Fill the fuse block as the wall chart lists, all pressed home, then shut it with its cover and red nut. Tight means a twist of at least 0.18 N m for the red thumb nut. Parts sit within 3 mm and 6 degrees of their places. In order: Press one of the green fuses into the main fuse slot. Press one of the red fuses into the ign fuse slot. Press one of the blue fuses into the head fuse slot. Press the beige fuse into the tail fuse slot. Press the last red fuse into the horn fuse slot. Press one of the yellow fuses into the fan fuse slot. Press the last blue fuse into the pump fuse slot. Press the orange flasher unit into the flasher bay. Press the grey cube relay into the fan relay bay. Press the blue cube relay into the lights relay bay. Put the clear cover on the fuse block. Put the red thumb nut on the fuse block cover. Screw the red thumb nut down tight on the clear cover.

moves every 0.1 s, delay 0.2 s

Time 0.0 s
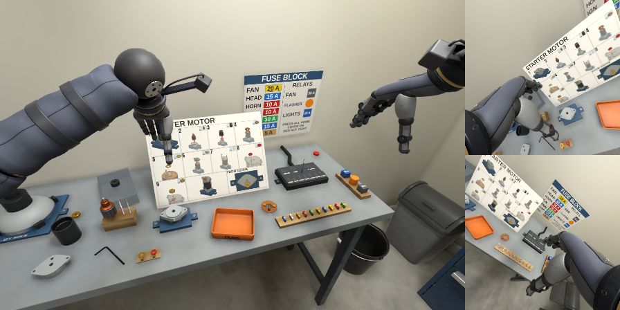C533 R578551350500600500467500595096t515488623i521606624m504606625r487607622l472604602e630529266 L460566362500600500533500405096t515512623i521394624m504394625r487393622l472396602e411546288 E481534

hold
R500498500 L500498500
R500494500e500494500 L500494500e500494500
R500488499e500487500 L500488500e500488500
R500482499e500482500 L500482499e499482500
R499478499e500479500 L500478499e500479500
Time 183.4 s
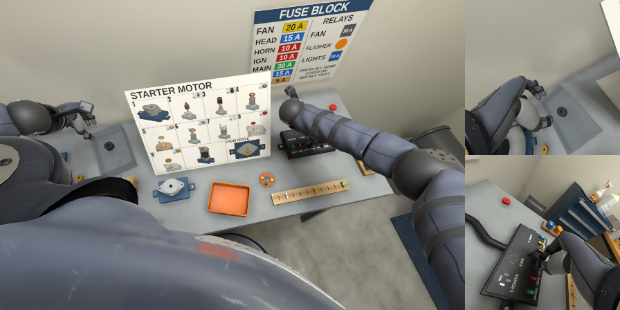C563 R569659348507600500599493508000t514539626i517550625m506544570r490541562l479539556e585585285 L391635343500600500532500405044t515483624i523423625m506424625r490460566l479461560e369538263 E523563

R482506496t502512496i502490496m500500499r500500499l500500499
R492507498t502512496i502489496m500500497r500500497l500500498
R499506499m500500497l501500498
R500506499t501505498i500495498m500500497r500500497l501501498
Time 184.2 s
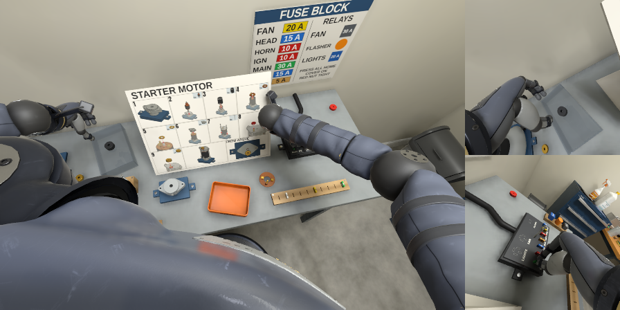C563 R556662346507600501599493508000t514543624i517553626m506544568r491541561l479540555e577588287 L391636343500600500532500405044t515483624i523423625m506424625r490460566l479461560e370538263 E523563

Rt503513496i501483493r500501498l500500498
Rt502507499i499489496r500500499l500500499
Rm500499502r500500501l501500501
R503509497m500499503r500499502
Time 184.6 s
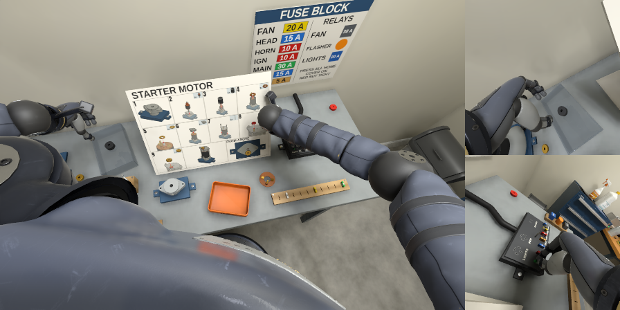C563 R556662346507600501599493508000t513545623i517552626m506545566r490542559l478540553e577588287 L391636343500600500532500405044t515483624i523423625m506424625r490460566l479461560e370538264 E523563

Rr500500502l501500502
R503508498t503507498
R503503498m500500501r500500501e502498501
R504497497
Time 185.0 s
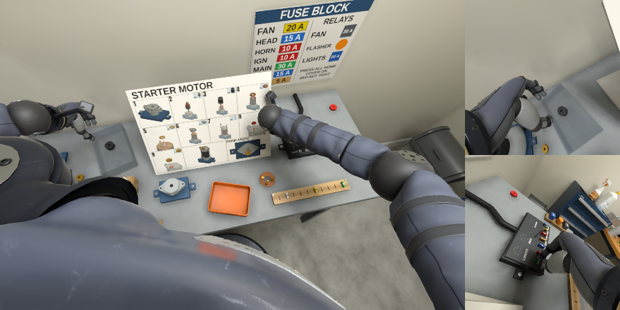C563 R556662346507600501599493508000t513545624i517554626m506544568r490541560l479540555e577588287 L391636343500600500532500405044t515483624i523423625m506424625r490460566l479461560e370538264 E523563

R512489496t503504499i501492498m500500501r500499501l500499501
R521482495500499501500t503505498m500500502r500499502
R532482492500497501500t503505498l500499501
R538487489500497501500l500500501e540487486
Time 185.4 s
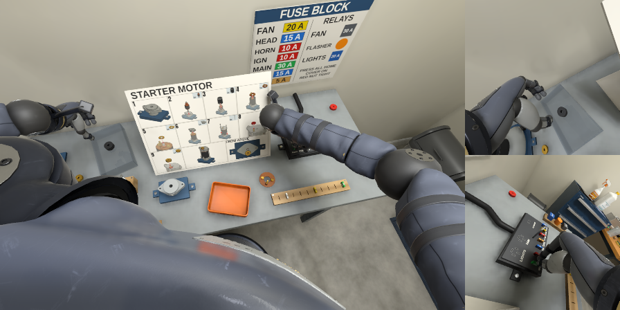C563 R558660344507600500599493508000t513543625i517553626m506544569r490541561l479540556e580586286 L391635343500600500532500405044t515483624i523423625m506424625r490460566l479461560e369538263 E523563

R534491491500497501500m500500501r500500501
R525494494
R513497497m500500499r500500499
Rt502503499i500498499m501500500r499500500
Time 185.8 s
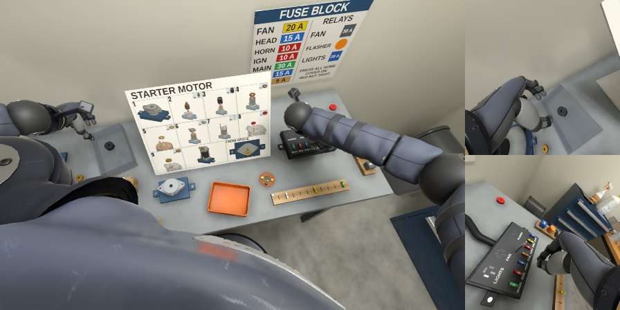C563 R572654341505600501599495513000t513541625i517551626m506544571r490540563l478539557e596582281 L391635343500600500532500405044t515483624i523423625m506424625r490460566l479461560e369538263 E523563

Ri500499500m500500501r500500501l501500501
Rt502501499i500501500m500500502
Rt502502499i500501500r500500502l500500501
Rt502500500i500504501m500500502r500500501l500500501
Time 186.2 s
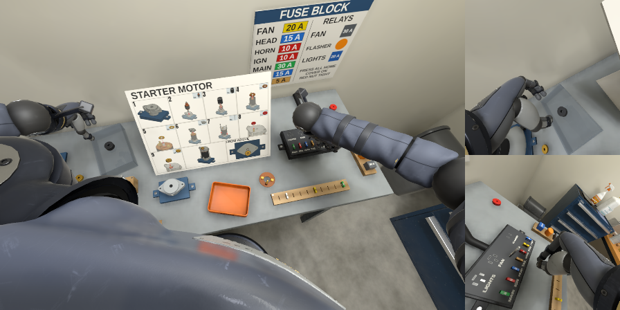C563 R576653340505600501599495513000t513541625i517551625m507544571r490540563l478539557e599581279 L391636343500600500532500405044t515483624i523423625m506424625r490460566l479461560e369538263 E523563

Rt501488502i499519503m499500513
Rt500471503i500537503m498516538
Rt501462501i505543500m499547548r500500501
Rt501463496i506536496m501558534l500500501
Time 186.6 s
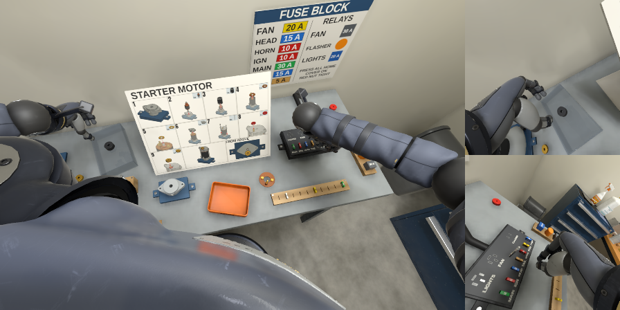C563 R576653340505600501599495513000t513539625i517552626m506543574r490540565l479539559e599581279 L391636343500600500532500405044t515483624i523423625m506424625r490460566l479461560e369538263 E523563

Rt501474495i506519496m502544512
Ri503511497
Rt500495498i501506498m500507499
Rt500502501i500502500m500500499
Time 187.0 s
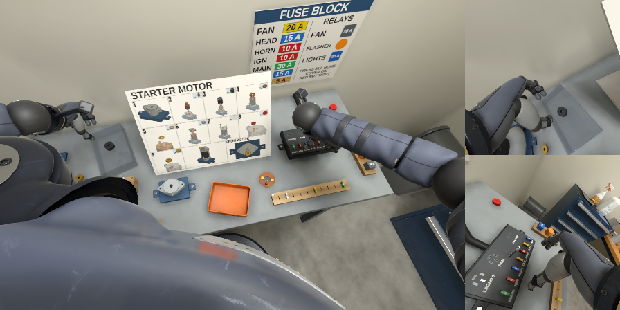C563 R576653340505600501599495513091t515493624i522600626m506599626r490540566l479539559e599581279 L391636343500600500532500405044t515483624i523423625m506424625r490460566l479461560e369538263 E523563

R509501500500499500500t500511502i500491501m500491500
R522502499t500517501i500488500m500487500
R537503499500498501500i500489499m500487500
R547504498500498501500t500509499i500490499m500488500e525492484
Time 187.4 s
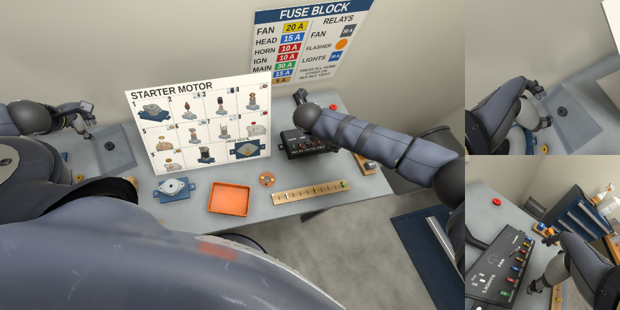C563 R577653340505600501599495514094t515492624i523600626m506602625r490540566l478539560e600581279 L391636343500600500532500405044t515483624i523423625m506424625r490460566l479461560e369538263 E523563

R553505498500498501500t500512500i500487500m500488500e526490482
R554505498500497501500t500513500i500486500m500488500e523492482
R553505498t500506500i500495500m500490500e520493481
R551506498500498500500t500503500i500495500m500495500e516495484
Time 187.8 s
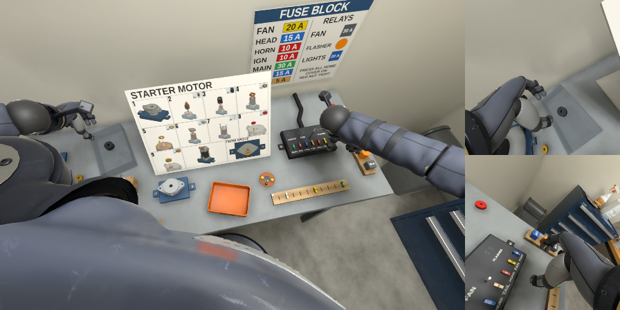C563 R596655340504600500599496516060t515509624i523584625m506584625r490540566l478539560e609578272 L391635343500600500532500405044t515483624i523423625m506424625r490460566l479461560e369538263 E523563

R539511499500498500500t500502500m500497500
R522519499t500499500i500501500m500499500
R507520500t501510499i500496500m500494499r500500499l500500499
R501513500t500501500i500501500m501500500r500500501l501500500
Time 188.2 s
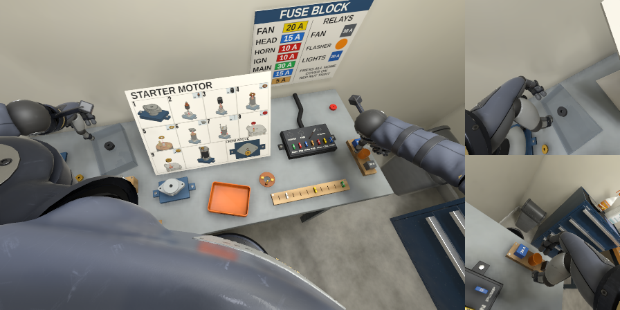C563 R616657339504600500598496519044t515517624i523576625m506575625r490540566l478539560e616576266 L391635343500600500532500405044t515483624i523423625m506424625r490460566l479461560e369538263 E523563

R499506500t501510498i500494499m500496499r500500499l501500499
Rt500497500i500501500m500503500r500500501l500500501
Rm500502501
Ri500502501m500503501
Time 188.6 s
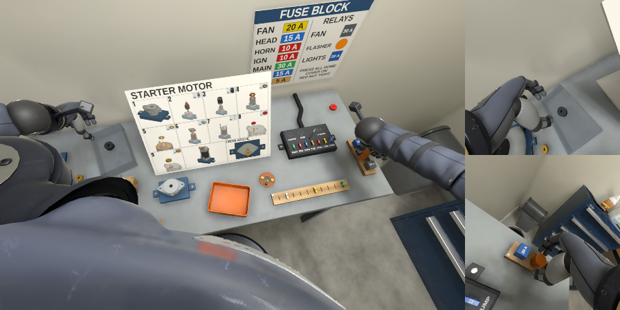C563 R619664339503600500598497520035t515522624i523574625m507572625r490540566l479539559e615579265 L391635343500600500532500405044t515483624i523423625m506424625r490460566l479461560e369538263 E523563

Rt500499500m500500501
R500500500t500504500i500495500m500495500
hold
Ri500495500m500494500
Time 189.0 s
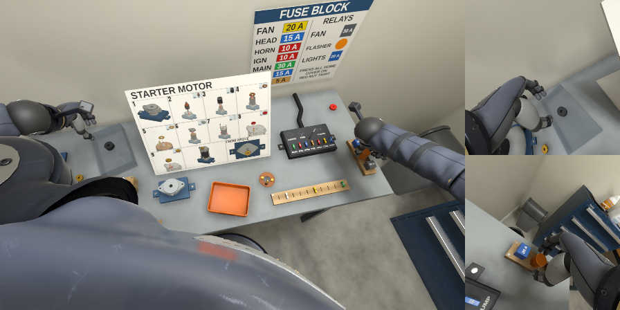C563 R619664339504600500598496520039t515520624i523574626m506574626r490540567l478539560e614579266 L391635343500600500532500405044t515483624i523423625m506424625r490460566l479461560e369538263 E523563

Rt500503501i500495500m500495500
Ri500495500m500494500
Rt500504500i500495500m500494500
Rt500501500i500497500m500497500
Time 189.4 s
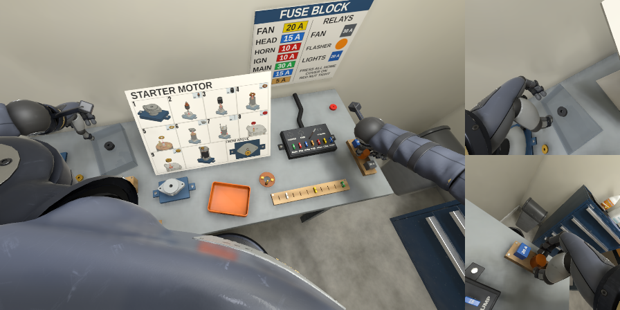C563 R619664339504600500598496520027t515524624i524567625m506566626r490540567l478539560e614579266 L391635343500600500532500405044t515483624i523423625m506424625r490460566l479461560e369538263 E523563

Rt500511498i499496499m500496498r500500498l501500499
Rt501521494i499492497m499492496r500500497l501500497
Rt502528491i498489496m499489495r500500497
R500496500i499488496m499489495r500500497l501500497
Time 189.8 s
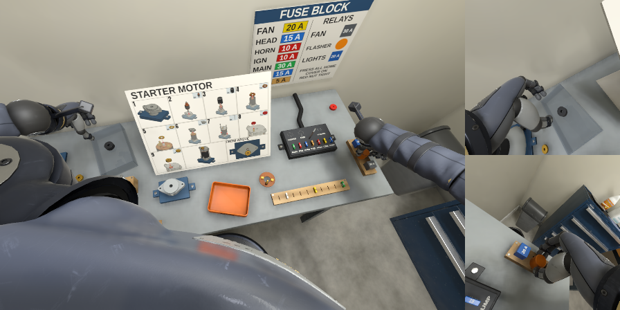C563 R619664339504600500598496520024t515525625i523565626m506564626r490540566l479539559e615579266 L391635343500600500532500405044t515483624i523423625m506424625r490460566l479461560e369538263 E523563

R500491500i498486496m500487495r500500497
R496481503r500500497l500500498
R488471508r500500497l500500498
R477473517e493489515
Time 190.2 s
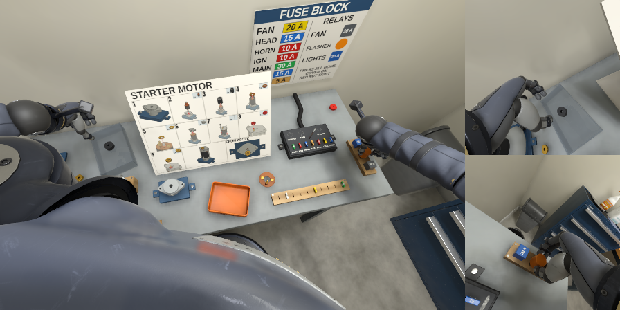C563 R619662339504600500598496520022t515527624i524565625m506563625r490540562l479539556e615579265 L391635343500600500532500405044t515483624i523423625m506424625r490460566l479461560e369538263 E523563

R465485526t502526491r500501497l500501498e480495525
R458495531e469502531
R456498533e462505532
R456499533r499501498l500501498e458505530
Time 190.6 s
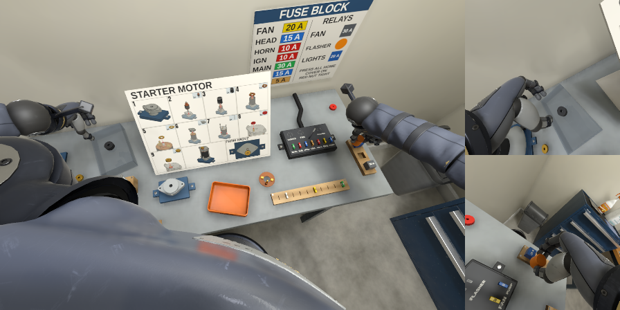C563 R607653348503600500598497520022t515527624i524564625m506563625r491541558l479540553e612575272 L391635343500600500532500405044t515483624i523423625m506424625r490460566l479461560e369538263 E523563

R457500531e455504528
R465506525e457506522
R476513518r500502499l500501499e463508513
R488514509e476508507
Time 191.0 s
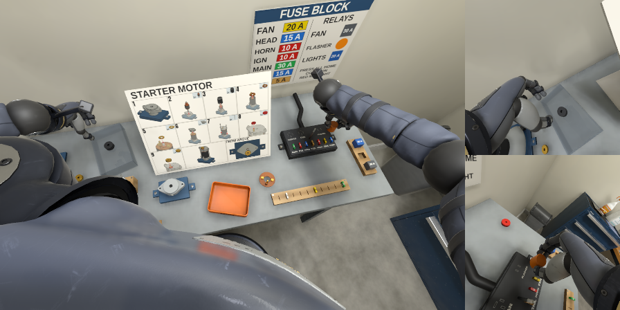C563 R588652362503600500598497520022t515527624i524565626m506563626r490542556l478541551e593577285 L391635343500600500532500405044t515483624i523423625m506424625r490460566l479461560e369538263 E523563

R496508503e490504502
R501503500
hold
R500500500
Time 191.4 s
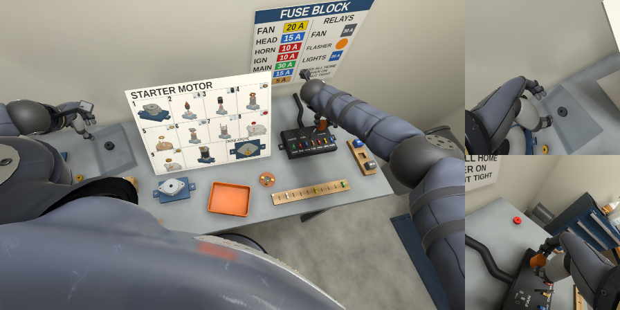C563 R584657365504600500598496520022t515527624i524565626m506563626r490543555l478542551e582580289 L391635343500600500532500405044t515483624i523423625m506424625r490460566l479461560e370538263 E523563

hold
hold
hold
hold
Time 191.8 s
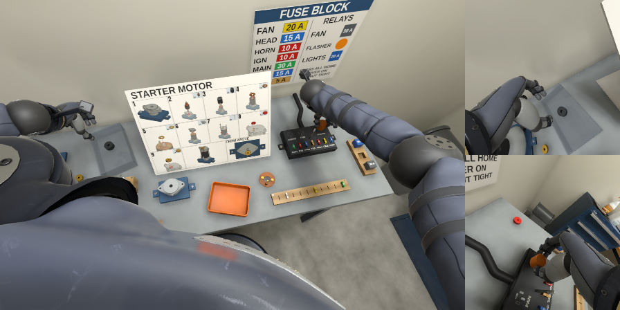C563 R583657365504600500598496520022t515527624i524565626m506563626r490543555l478542551e582580289 L391635343500600500532500405044t515483624i523423625m506424625r490460566l479461560e369538263 E523563

R501500499501499499500
R501501499501498498500
hold
hold
R500501499
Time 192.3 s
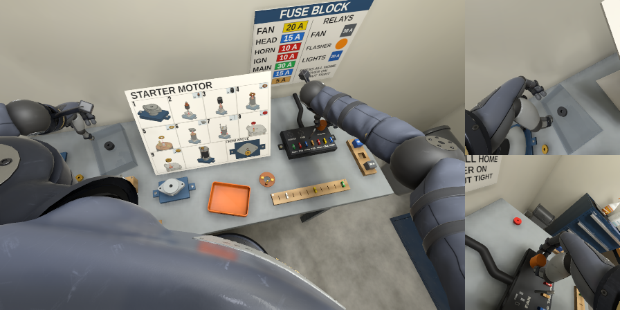C563 R584658365505600501598495521022t515527624i524565626m506563626r490543555l478542551e583580289 L391635343500600500532500405044t515483624i523423625m506424625r490460566l479461560e369538263 E523563

R500502499
R501503500
R501503501499500500500
R500503500500500500500
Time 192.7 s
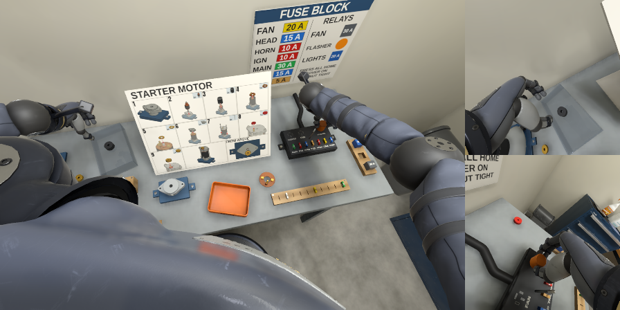C563 R584658365505600501597495522022t515527624i524565626m506563626r490543555l478542551e583580288 L391635343500600500532500405044t515483624i523423625m506424625r490460566l479461560e369538263 E523563

R500502499502500500500
hold
R500500500500500500500
R500500500499500500500
